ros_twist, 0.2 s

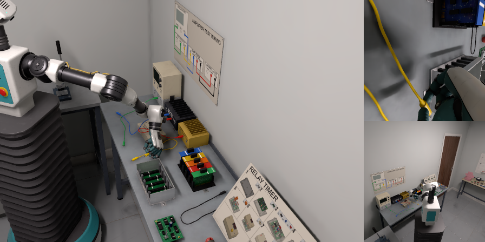R 99 -623 40, -45 50 -74, -40 -85 -33, 2, tips 18 35 106, 18 58 107, 6 45 63, -10 42 56, -22 41 51. Base. Camera -1124 -1164 1207, 78 23 -58, 31 -95 3

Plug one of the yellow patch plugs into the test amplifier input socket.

twist: {linear: {x: 0.085, y: -0.019, z: 0.062}, angular: {x: 0.64, y: -0.26, z: 0.22}}
gripper: {position: 0.000}
thumb: {thumb_x: 0.000, thumb_y: 0.001, thumb_z: 0.001}
index: {index_x: 0.000, index_y: 0.000, index_z: 0.000}
middle: {middle_x: 0.000, middle_y: 0.000, middle_z: 0.000}
ring: {ring_x: 0.000, ring_y: 0.000, ring_z: 0.000}
little: {little_x: 0.000, little_y: 0.000, little_z: 0.000}
cmd_vel: {linear: {x: 0.000, y: 0.000}, angular: {z: 0.00}}
